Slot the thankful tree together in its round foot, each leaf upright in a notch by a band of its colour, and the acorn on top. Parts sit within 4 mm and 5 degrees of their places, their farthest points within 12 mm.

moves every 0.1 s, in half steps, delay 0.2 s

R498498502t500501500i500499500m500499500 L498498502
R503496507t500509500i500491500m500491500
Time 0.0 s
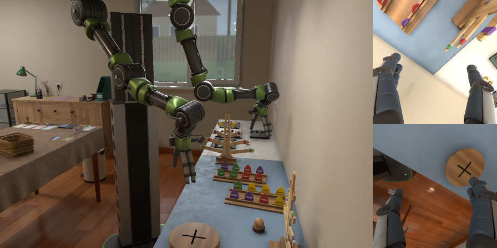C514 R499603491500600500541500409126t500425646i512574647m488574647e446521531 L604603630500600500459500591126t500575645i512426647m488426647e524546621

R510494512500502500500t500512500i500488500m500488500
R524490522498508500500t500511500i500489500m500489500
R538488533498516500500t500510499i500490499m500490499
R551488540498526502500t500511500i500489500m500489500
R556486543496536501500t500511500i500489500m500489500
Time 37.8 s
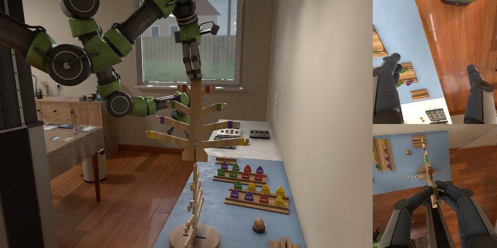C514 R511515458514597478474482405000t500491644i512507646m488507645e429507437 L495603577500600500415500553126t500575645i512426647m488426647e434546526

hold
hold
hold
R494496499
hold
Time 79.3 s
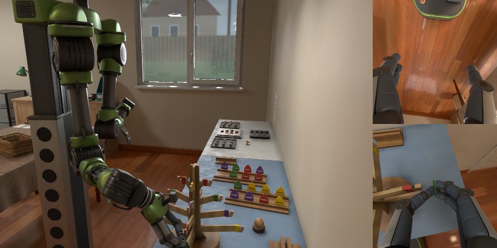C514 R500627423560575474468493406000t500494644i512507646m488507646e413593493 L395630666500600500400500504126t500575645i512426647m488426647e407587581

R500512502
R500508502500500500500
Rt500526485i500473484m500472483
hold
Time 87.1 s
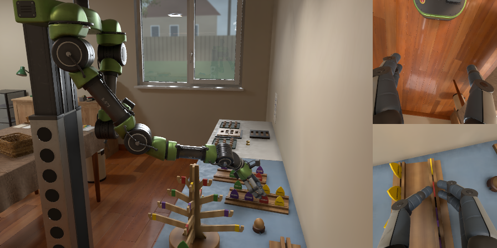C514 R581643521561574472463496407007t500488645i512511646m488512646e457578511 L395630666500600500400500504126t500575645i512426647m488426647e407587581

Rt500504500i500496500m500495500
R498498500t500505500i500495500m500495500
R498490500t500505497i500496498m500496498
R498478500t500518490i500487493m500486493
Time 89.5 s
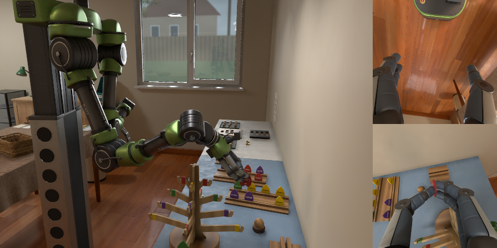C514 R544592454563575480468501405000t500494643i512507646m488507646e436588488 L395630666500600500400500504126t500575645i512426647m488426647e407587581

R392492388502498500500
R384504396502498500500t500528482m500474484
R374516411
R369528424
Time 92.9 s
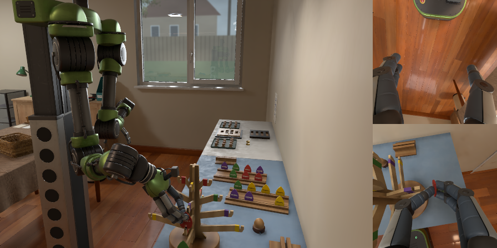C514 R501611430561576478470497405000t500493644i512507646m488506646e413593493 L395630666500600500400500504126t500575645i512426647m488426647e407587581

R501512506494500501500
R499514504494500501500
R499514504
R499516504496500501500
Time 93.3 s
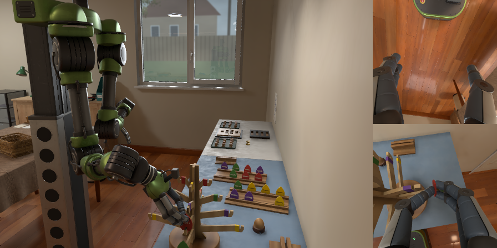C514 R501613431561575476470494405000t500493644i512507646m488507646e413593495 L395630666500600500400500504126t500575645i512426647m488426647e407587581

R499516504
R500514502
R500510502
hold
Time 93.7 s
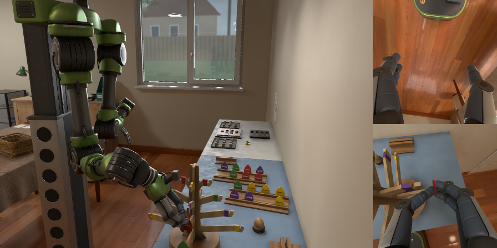C514 R501615431561575474470492405000t500494644i512507646m488507646e412593496 L395630666500600500400500504126t500575645i512426647m488426647e407587581

R500504502
hold
hold
R500500502t500514493i500486493m500486493
R498500502500498500500t500499500i500499500m500499500
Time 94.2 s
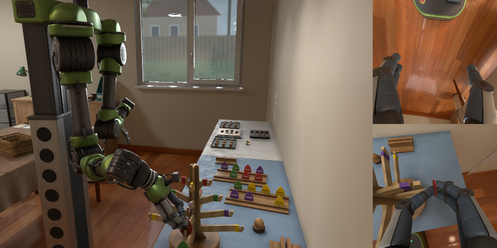C514 R501616431561575474470492405000t500494644i512507646m488507646e412593496 L395630666500600500400500504126t500575645i512426647m488426647e407587581

R498498502506494499500t500498500i500501500m500501500
R498498502511490498500t500498500i500502500m500502500
R491492502511490496500t500497500i500503500m500503500
R481484504t500501500i500500499m500499500
R461472508t500496500i500504500m500504500
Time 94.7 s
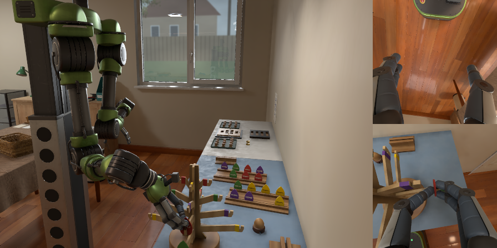C514 R501616432562576478472495404002t500491644i512509646m488509646e413593494 L395630666500600500400500504126t500575645i512426647m488426647e407587581

R446460513t500496501i500504500m500504500
R439450525500500500500t500495501m500505500
R440442538i500503501
R445432564t500498501
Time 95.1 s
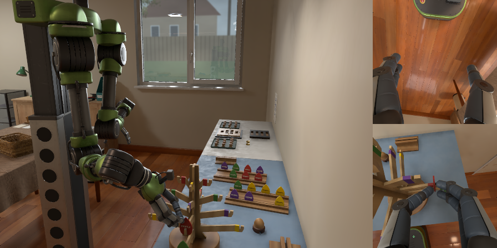C514 R494611433563575481475497403010t500486645i512513646m488513646e411594496 L395630666500600500400500504126t500575645i512426647m488426647e407587581

R452424586500502500500
R468418610
R485416622500504500500t500499500
R510422631
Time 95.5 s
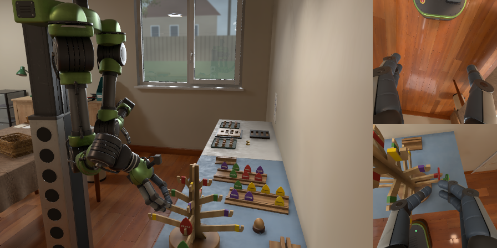C514 R487600444563575480473497404013t500484646i512515647m488515647e406594504 L395630666500600500400500504126t500575645i512426647m488426647e407587580

R534430633500504500500
R560446628
R579458622500502498500
R598474614500502498500
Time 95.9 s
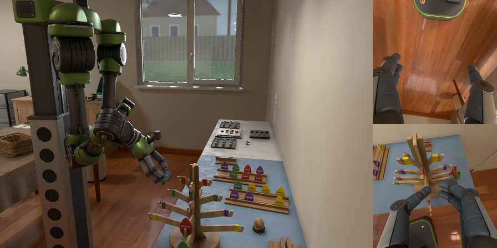C514 R490589464562576478471496404014t500484645i512515647m488515647e400594510 L395630666500600500400500504126t500575645i512426647m488426647e407587580

R609484608500502498500
R619496600500504498500
R624506595
R630516590501504496500
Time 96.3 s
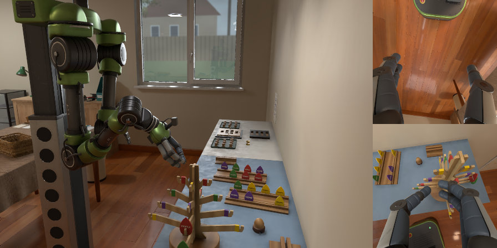C514 R503586479562576477470496405014t500484645i512515647m488515647e403594506 L395630666500600500400500504126t500575645i512426647m488426647e407587580

R630524586
R631532584498502498500
R629538584498502498500
R627544583
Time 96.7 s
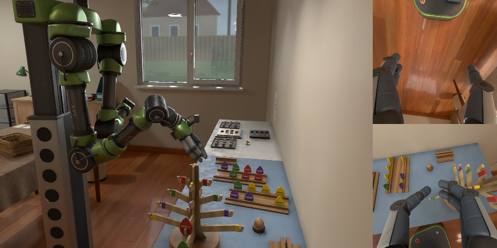C514 R525589495562575476468496405014t500484645i512515647m488515647e414594503 L395630666500600500400500504126t500575645i512426647m488426647e407587581

R625552583500504498500
R619560582
R615568583500504498500
R605580581
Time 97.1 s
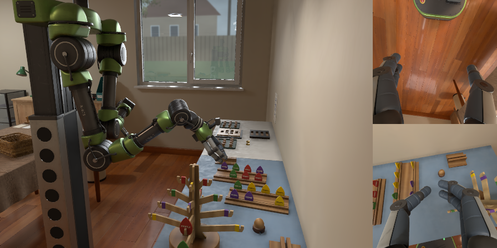C514 R544597508561575474466496406014t500484645i512515647m488515647e426592505 L395630666500600500400500504126t500575645i512426647m488426647e407587581

R597592579498502498500
R582606572498502498500
R566618562
R545622545500502500500
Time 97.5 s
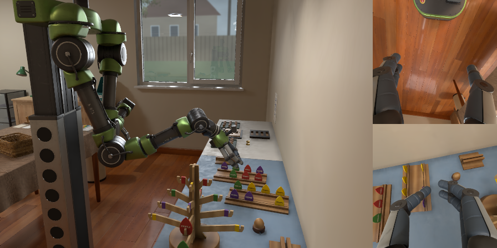C514 R560610520561574473464496407014t500484645i512515647m488515647e436589508 L395630666500600500400500504126t500575645i512426647m488426647e407587580

R526616528
R513596513
R505572503
R500546500
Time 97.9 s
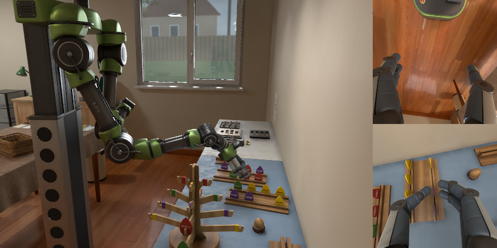C514 R566625526561574472463496407014t500484645i512515647m488515647e440587511 L395630666500600500400500504126t500575645i512426647m488426647e407587580

R498528500
R498514500
hold
R498502498
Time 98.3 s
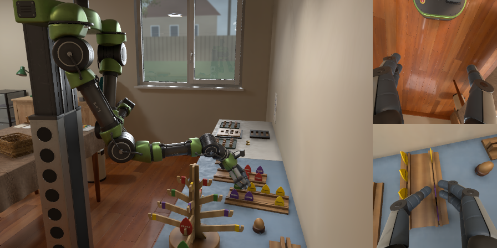C514 R566634527561574473463496407014t500484645i512515647m488515647e441587511 L395630666500600500400500504126t500575645i512426647m488426647e407587581

hold
hold
R498500500
hold
hold
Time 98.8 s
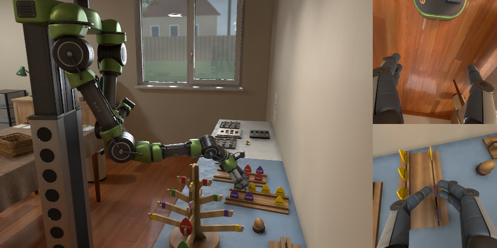C514 R566634526561574473463496407014t500484645i512515647m488515647e441587511 L395630666500600500400500504126t500575645i512426647m488426647e407587581

hold
R500508498
R501520496
R501536496
R500548498t500504500i500495500m500496500
R498550500t500505500m500495500
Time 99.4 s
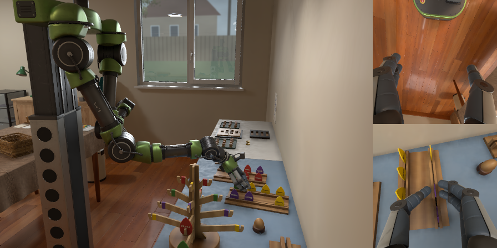C514 R567637526561574473463496407014t500484645i512515647m488515647e441587511 L395630666500600500400500504126t500575645i512426647m488426647e407587581

R498542500t500505500i500494500m500495500
R498528500t500505500i500494500m500495500
R498514500500500498500t500505500i500494500m500495500
Rt500505500i500495500m500495500
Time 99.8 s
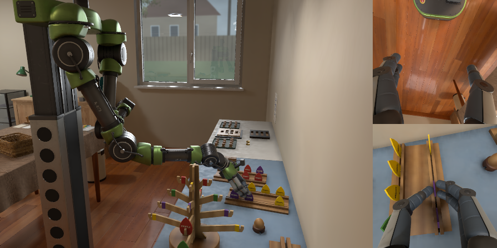C514 R567644526561574473463496407002t500490646i512508647m488509647e442586511 L395630666500600500400500504126t500575645i512426647m488426647e407587581

R498498500t500506497i500495497m500495498
R498490500t500518490i500485492m500486493
R498478500t500529480i500476485m500477486
R498466498t500531478i500474484m500475484
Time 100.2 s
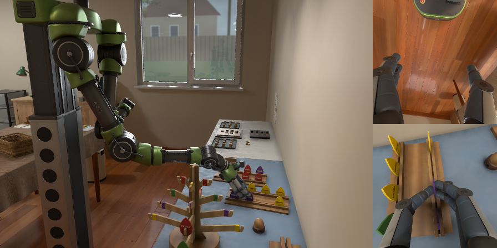C514 R567644526561574473463496407000t500492645i512507647m488507647e442586511 L395630666500600500400500504126t500575645i512426647m488426647e407587581

R497456493t500530479i500473484m500475485
R492448480t500529480
R486440462
R479428438
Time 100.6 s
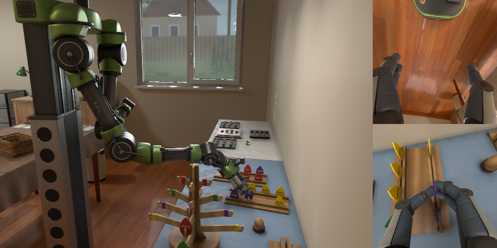C514 R566638525562574473463496407000t500493644i512506646m488507646e441587510 L395630666500600500400500504126t500575645i512426647m488426647e407587581

R473418418
R468410403
R464408394
R460408387500500500500
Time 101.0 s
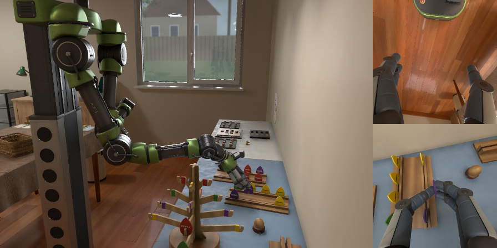C514 R563627515562574473463496407000t500493644i512506646m488507646e436589507 L395630666500600500400500504126t500575645i512426647m488426647e407587581

R458408384502498500500
R454410383
R454412383502498500500
R450416382502498500500
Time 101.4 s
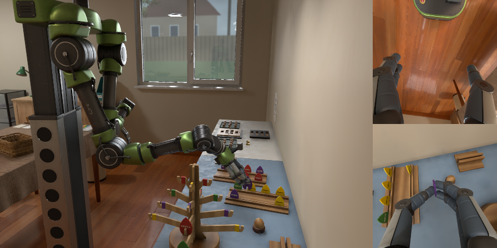C514 R557611495562574474464497407000t500493644i512506646m488507646e433590502 L395630666500600500400500504126t500575645i512426647m488426647e407587581

R446420382502498500500
R442422383502498500500
R436426381502496500500
R432430382
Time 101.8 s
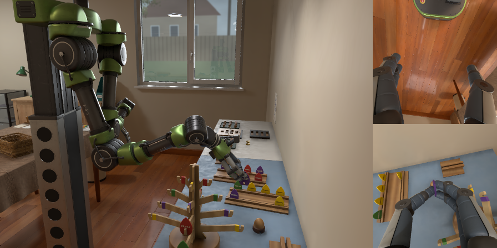C514 R550601479562575476465499406000t500493644i512506646m488507646e432590497 L395630666500600500400500504126t500575645i512426647m488426647e407587581

R428434382502496500500
R421440384
R413446386502498500500
R403456392502498500500
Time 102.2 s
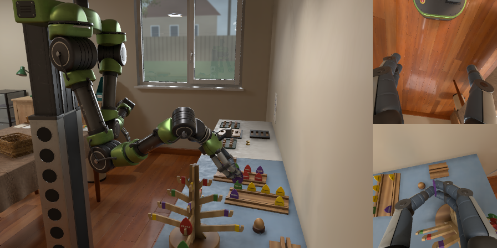C514 R540590461563575478468500405000t500493644i512506646m488507646e431589491 L395630666500600500400500504126t500575645i512426647m488426647e407587581

R393466399502498500500
R383482409502498500500
R377496419502498500500
R378516438502498500500
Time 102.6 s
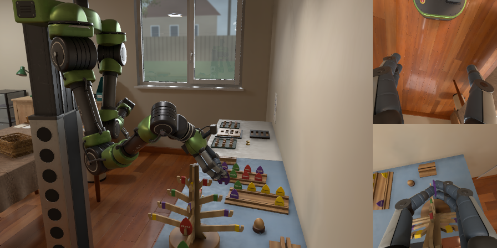C514 R522585442563575480469501405000t500493644i512506646m488507646e428589485 L395630666500600500400500504126t500575645i512426647m488426647e407587581

R386530458502498500500
R408538480
R431542497
R461540510
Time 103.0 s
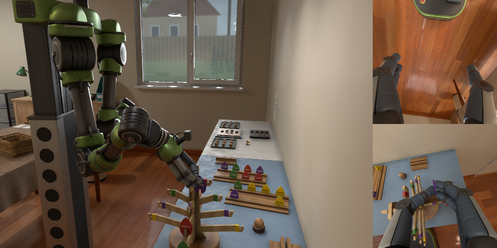C514 R507588436563575482470502405000t500493644i512506646m488507646e420591486 L395630666500600500400500504126t500575645i512426647m488426647e407587581

R480536514t500528481m500474485
R493526513
R498518508
R499510504
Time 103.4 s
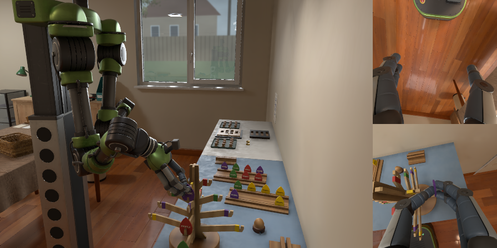C514 R502595437563575482470502405000t500493644i512506646m488507646e416592491 L395630666500600500400500504126t500575645i512426647m488426647e407587581

hold
R500502502
hold
hold
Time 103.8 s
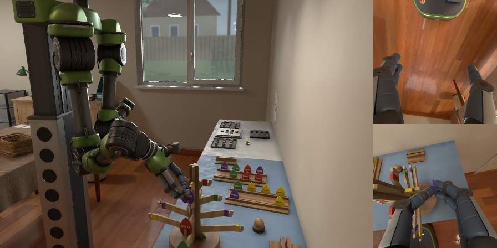C514 R502596437563576482470502405000t500493644i512506646m488507646e415593492 L395630666500600500400500504126t500575645i512426647m488426647e407587581

R500502502502500500500
R501506504502498500500
R501510504
R501512504502498500500
R501514506
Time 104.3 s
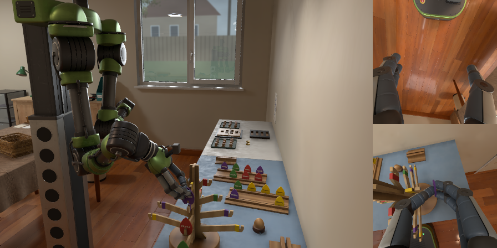C514 R503597438563576483471503404000t500493644i512506646m488507646e415593492 L395630666500600500400500504126t500575645i512426647m488426647e407587581

R501514506500500500500
R500514508498500500500
R498512508496500501500
R499512506496500501500
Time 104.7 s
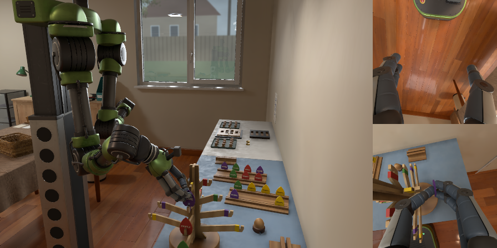C514 R503599438563576483471503404000t500493644i512506646m488507646e415593493 L395630666500600500400500504126t500575645i512426647m488426647e407587581

R499514506494500501500
R499514504494500501500
R499514504494500501500
R499514504
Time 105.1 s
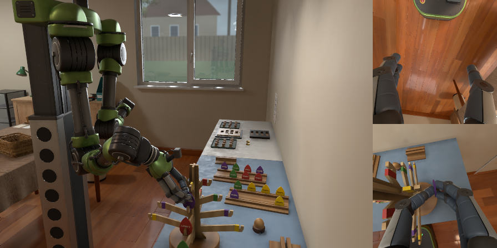C514 R503601439563575481471500404000t500493644i512506646m488507646e414593494 L395630666500600500400500504126t500575645i512426647m488426647e407587581

R499516504498500502500
R500514502
R500512502
hold
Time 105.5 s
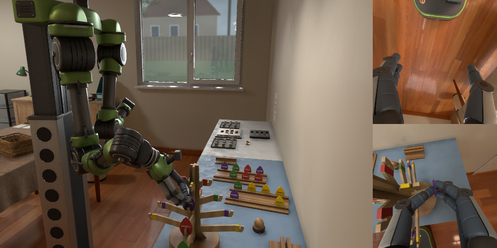C514 R503603439562576479471498404000t500493644i512506646m488507646e413593496 L395630666500600500400500504126t500575645i512426647m488426647e407587581

Rt500528482m500473484
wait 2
Rt500515492i500485493m500486493
R500500502t500500499i500499500m500499500
R500500502507494497500t500499500i500501500m500501500
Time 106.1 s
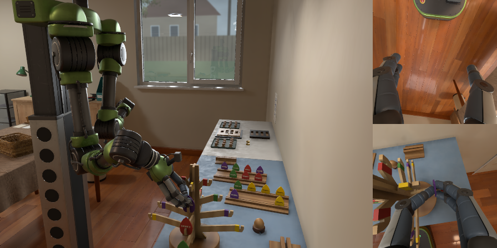C514 R503604439562575479471498404000t500493644i512506646m488507646e413593496 L395630666500600500400500504126t500575645i512426647m488426647e407587581

R498498502511490496500t500498500i500503500m500503500
R492492500t500497500i500504500m500503500
R483482502m500503500
R470466504
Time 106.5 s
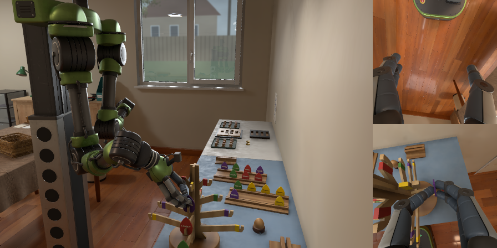C514 R503603440564575485474502403003t500490644i512509647m488510646e413593495 L395630666500600500400500504126t500575645i512426647m488426647e407587581

R461452508t500497501i500504500m500503500
R464446506t500496501m500503500
R474442505i500503500
R501430504
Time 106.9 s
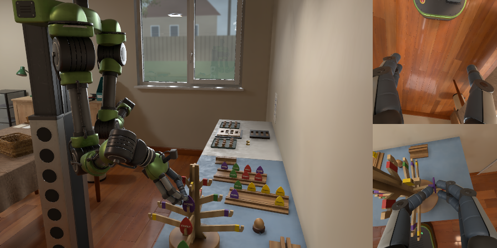C514 R498598440564575486475503403009t500487645i512513647m488513646e413593494 L395630666500600500400500504126t500575645i512426647m488426647e407587581

R530414505m500501500
R562404518t500499500
R587404534498502500500
R605418554
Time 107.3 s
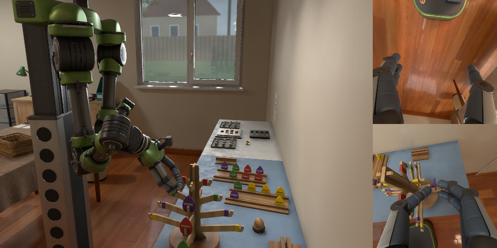C514 R501586441564575486475503403013t500485645i512515647m488515647e417592489 L395630666500600500400500504126t500575645i512426647m488426647e407587581

R615436573498504500500
R615460591498504500500
R614480603498504500500
R608498614496504499500
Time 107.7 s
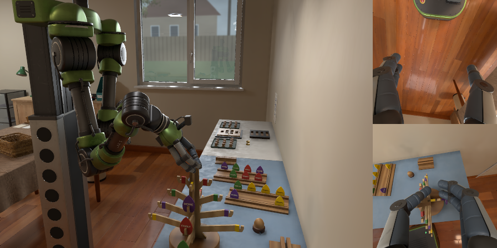C514 R518575450563576484473502404013t500484645i512515647m488515647e428589485 L395630666500600500400500504126t500575645i512426647m488426647e407587581

R603512619
R596526622497504497500
R589534624
R583544625498504500500
